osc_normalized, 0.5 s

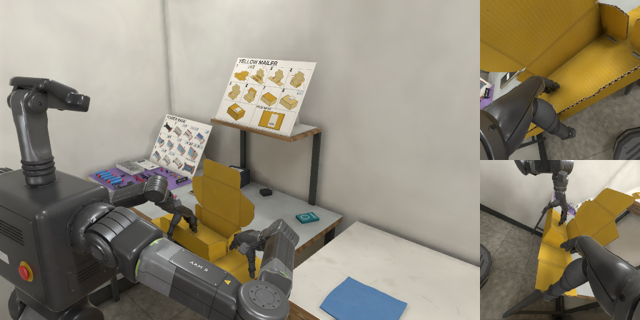R 390 -305 67, 7 27 -96, 43 86 27, 96, tips 15 -12 123, 21 106 124, 4 106 125, -13 107 121, -28 104 102. L 460 -1 23, -10 3 -99, -97 23 11, 96, tips 16 8 123, 21 -104 125, 4 -106 125, -13 -107 122, -28 -104 103. Base. Camera -376 -771 720, 80 50 -34, 53 -85 0

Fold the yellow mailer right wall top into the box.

[-0.033, 0.081, -0.336, 0.104, -0.114, 0.164, -1.00, 0.000, 0.000, 0.000, 0.000, 0.000, 0.000, 0.000, 0.000, 0.000, 0.000, 0.000, 0.000, 0.000, 0.000, 0.000, 0.000, 0.000, 0.000, 0.000, 0.000, 0.000, -0.74, 0.000, 0.000, 0.000, 0.000, 0.000, 0.000, 0.000, 0.000, 0.000, 0.000, 0.000, 0.000, 0.000, 0.000, 0.000, 0.000, 0.000, 0.000]
